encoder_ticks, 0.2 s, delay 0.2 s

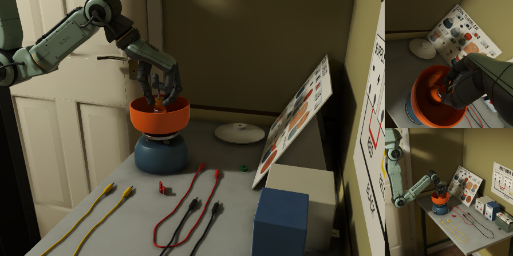R joints -3 -5 129 13 -89 -18, 488 87 189, -1 0 -100, 91 42 -1, 19, tips 19 34 149, 30 73 149, 8 72 150, -13 48 73. Torso joints 758. Base. Camera 900 -730 485, -34 86 -38, 93 36 -1
2009,1990,3510,2193,1036,1847,19,19,34,149,30,73,149,8,72,150,-13,48,73,758,0,0,2048

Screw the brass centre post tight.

1862,1972,3527,1892,1035,2259,4,20,45,146,30,69,148,7,66,148,-13,50,69,758,0,0,2048
